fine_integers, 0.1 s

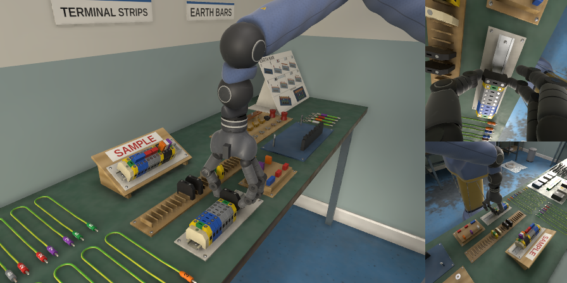R 569 -182 52, -1 0 -100, -96 -29 0, 57, tips 0 -38 177, 15 50 178, -15 34 178. Camera 203 308 473, 60 -68 -41, -75 -66 1
56883,-18181,5167,25205,-18711,-71,5702,0,-3753,17658,1517,5038,17806,-1517,3360,17847

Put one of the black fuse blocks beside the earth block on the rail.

56726,-17918,4744,25291,-18600,-92,4202,0,-2388,17371,1517,5072,17808,-1517,1191,17257
